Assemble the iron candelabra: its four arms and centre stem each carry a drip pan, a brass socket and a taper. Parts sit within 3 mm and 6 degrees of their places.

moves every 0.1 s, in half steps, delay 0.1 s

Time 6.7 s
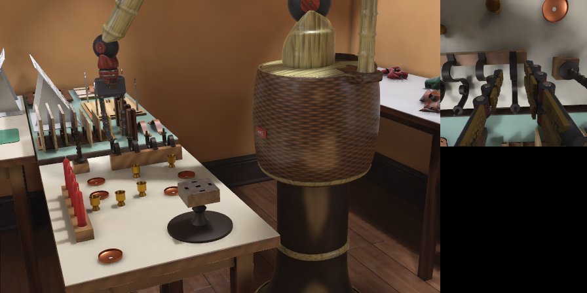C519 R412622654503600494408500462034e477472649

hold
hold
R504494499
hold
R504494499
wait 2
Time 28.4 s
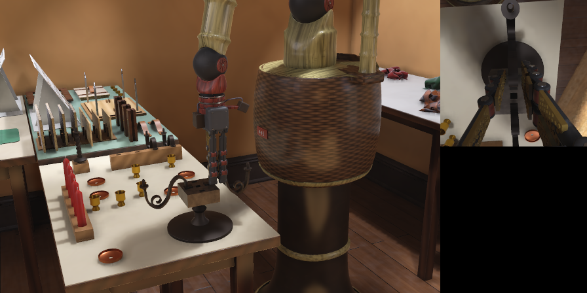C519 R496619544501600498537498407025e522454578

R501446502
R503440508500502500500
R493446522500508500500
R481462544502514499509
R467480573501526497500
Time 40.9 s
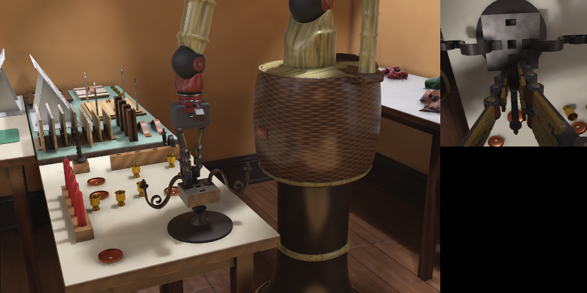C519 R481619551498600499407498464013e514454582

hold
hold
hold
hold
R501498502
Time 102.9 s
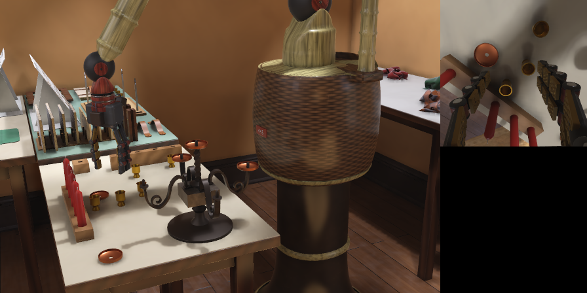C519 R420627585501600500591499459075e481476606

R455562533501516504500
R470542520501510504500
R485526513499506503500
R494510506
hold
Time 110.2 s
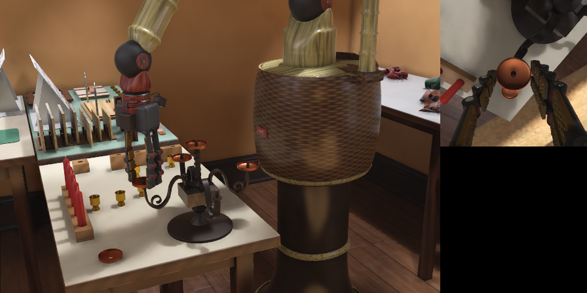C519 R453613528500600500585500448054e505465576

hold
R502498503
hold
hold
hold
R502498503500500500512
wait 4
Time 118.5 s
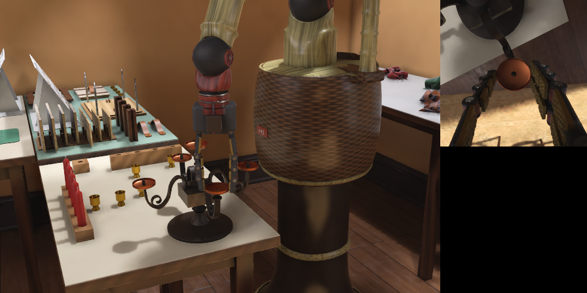C519 R497610509500600500600500497054e530458565

R501514504
R501510504
hold
R501500504
hold
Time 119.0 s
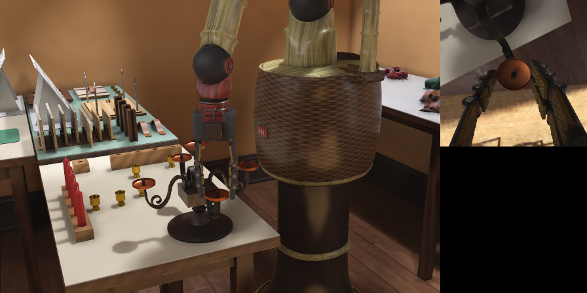C519 R497614509500600500600500497054e529460563

hold
R502498503500500500512
hold
hold
hold
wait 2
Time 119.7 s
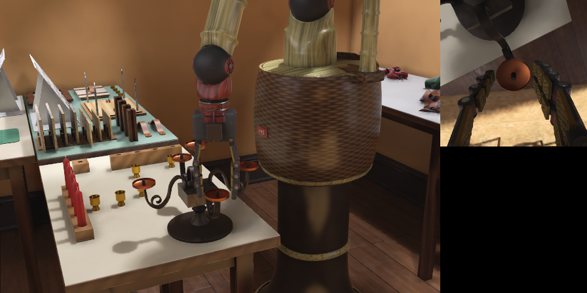C519 R497614509500600500600500497065e529460563

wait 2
R499482503
R501462504
R499430506
R493406512500500500478
R479398533
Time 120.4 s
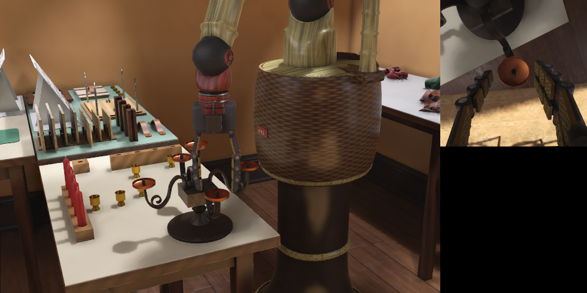C519 R497607509500600500600500497066e530456566

R465406555
R451426577
R443442587
R437460596
R435472597
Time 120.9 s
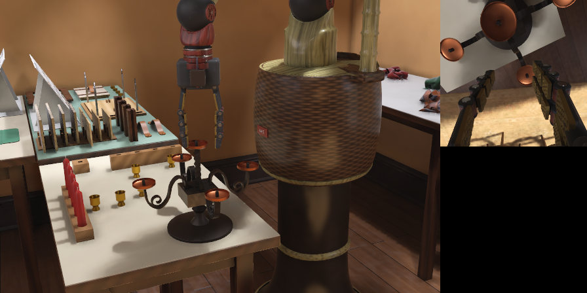C519 R487587523500600500600500497057e531441582

R435486600
R435498600
R436510601
R435518600
R436528599
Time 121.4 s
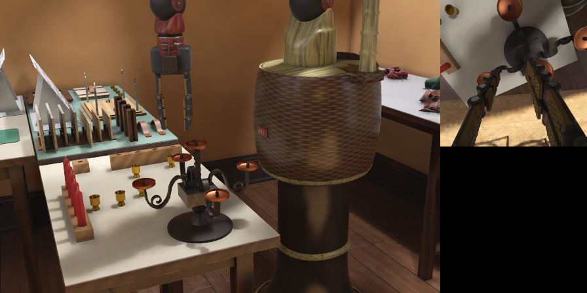C519 R471584548501600500600499497044e524438595

R438536598
R440548594
R442558590
R448568584
R451576577
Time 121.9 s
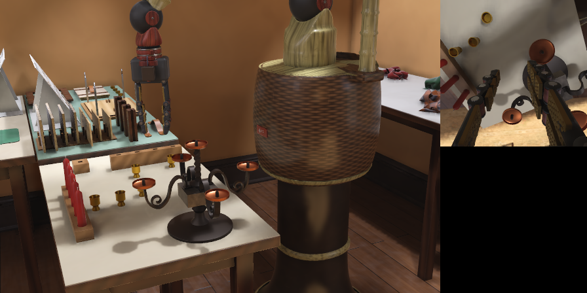C519 R456595571501600500600499497044e512443603

R456584571
R461592563
R468598556
R472600548
R479592536
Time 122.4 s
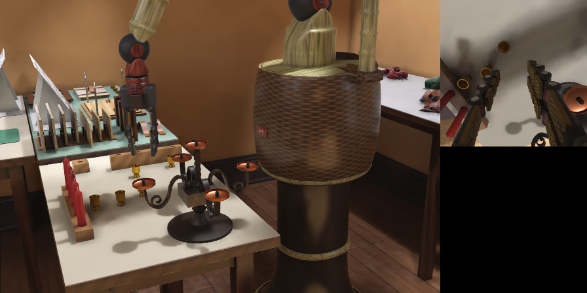C519 R445617587501600500600499497044e495459607

R486578526
R491554516
R497534509
R498514504
hold
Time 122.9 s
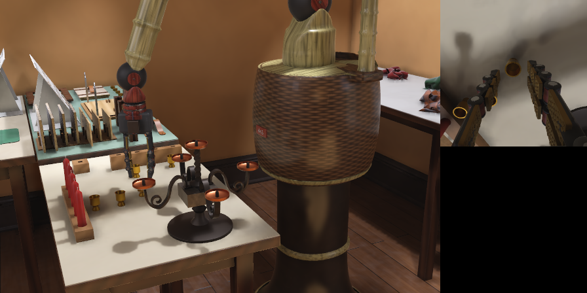C519 R441635593501600500600499497044e486472608

hold
hold
hold
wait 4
R502506499
R502518499
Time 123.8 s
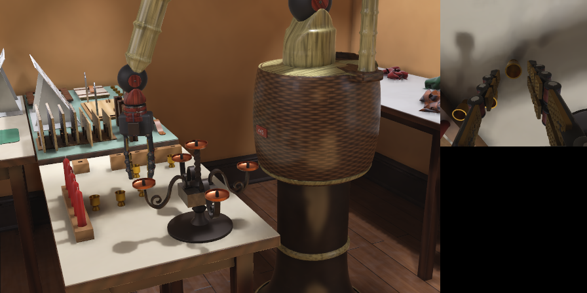C519 R441636593500600500600500497044e486473608

R503528501
R501530502500500500460
R501524502498500501460
R501516502498500501460
R501504502
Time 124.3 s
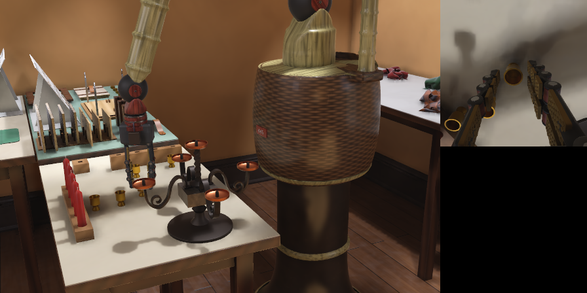C519 R441643593501600500600499497044e484479607

hold
hold
hold
hold
R501498502500500500460
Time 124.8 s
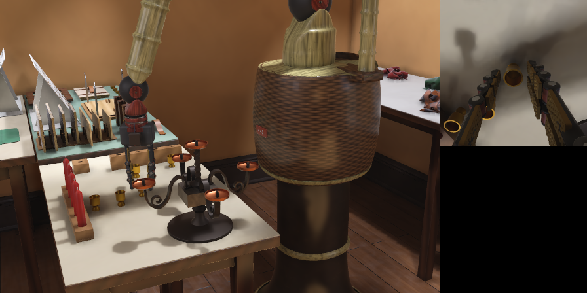C519 R441643593500600500600500497040e483479607

R501498502500500500464
hold
hold
R503484501
R503466501
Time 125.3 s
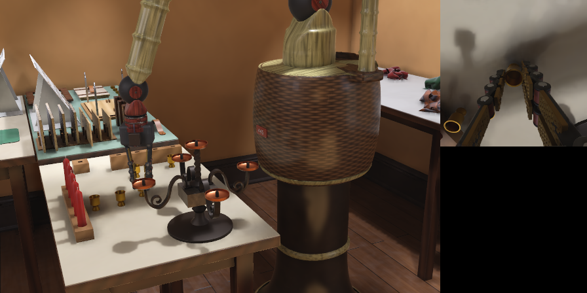C519 R441644593500600500600500497026e483479607

R505438497
R514416493
R525400483
R538398477
R547402470
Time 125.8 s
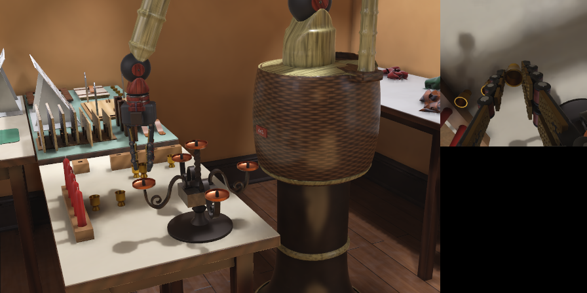C519 R444625591499600500600501497025e490466608

R553408464
R560412460
R565418456
R570428453
R573442451
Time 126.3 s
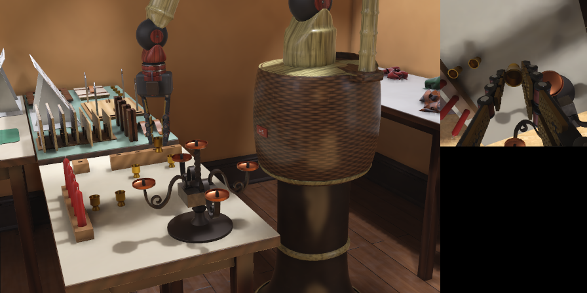C519 R458604581499600500600501497025e508447606

R569464456
R559486462
R541502475
R523508484
hold
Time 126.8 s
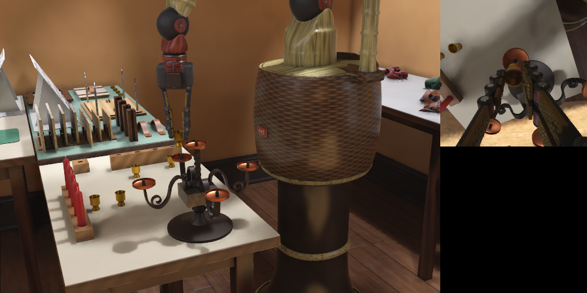C519 R472599571500600500600500497025e519441602

R504500502500500500500
hold
hold
hold
hold
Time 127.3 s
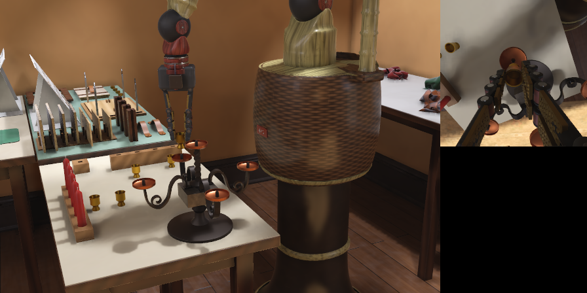C519 R473599571500600501600500497025e519441601

R500506507
R500516514
R500524514
R501524509
R502522506
R502518503
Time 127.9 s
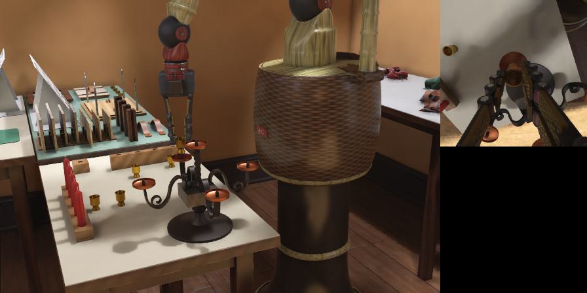C519 R473604572500600501600500497025e516444600

R503514501
R503512501
R503506501
hold
hold
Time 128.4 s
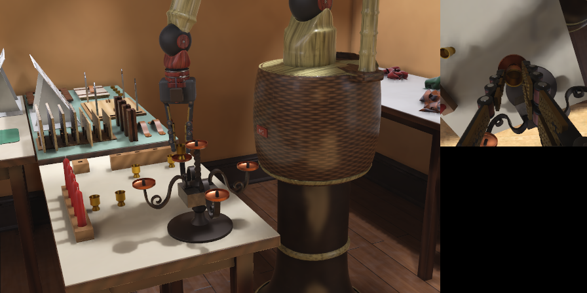C519 R473608572500600501600500497025e514446599

R503500501499500498513
hold
hold
hold
hold
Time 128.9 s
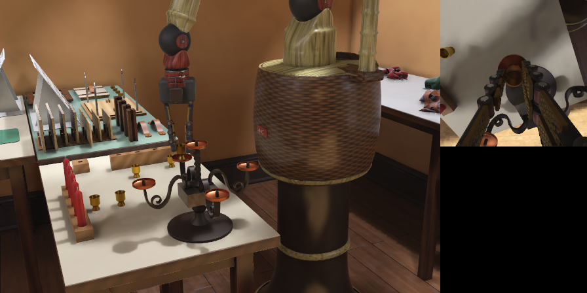C519 R473608572500600501600500497028e514447598

hold
hold
hold
hold
hold
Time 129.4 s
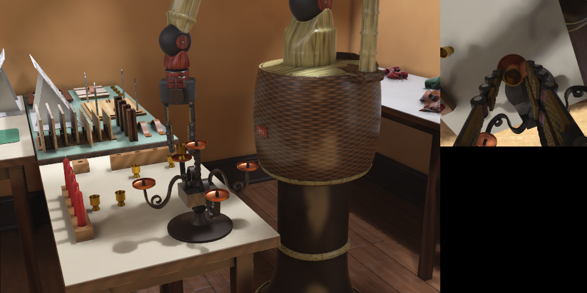C519 R473608572500600501600500497039e514447598

hold
hold
hold
R501496504
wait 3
R501484502
R499468503
